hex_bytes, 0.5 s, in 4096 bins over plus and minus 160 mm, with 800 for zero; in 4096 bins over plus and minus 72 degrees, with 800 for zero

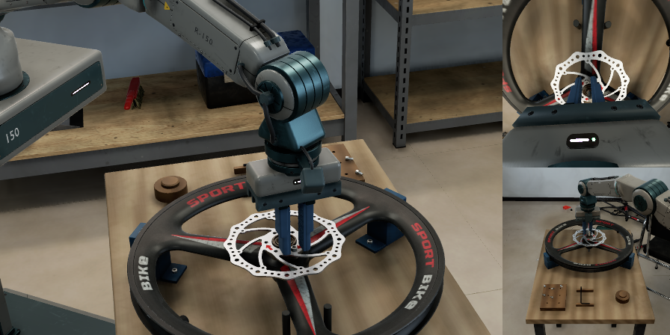R 27 637 900, -1 100 0, -95 -1 -30, 16. Camera 745, -2 50 86, 100 5 0

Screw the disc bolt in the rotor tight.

7FC7FC7818008007F9F6C
